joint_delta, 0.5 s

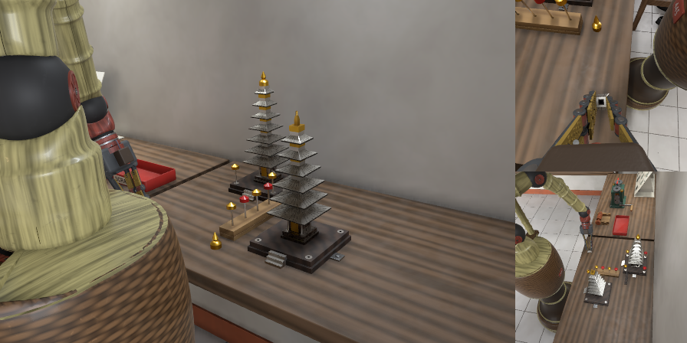R joints -49 4 72 77 -26 45 152, 355 247 36, 7 -40 -91, -99 -16 0, 19. Torso joints 256. Base. Camera -257 -604 514, 73 59 -35, 61 -79 -5

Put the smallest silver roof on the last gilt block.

R503470490523506515488481 B500500500
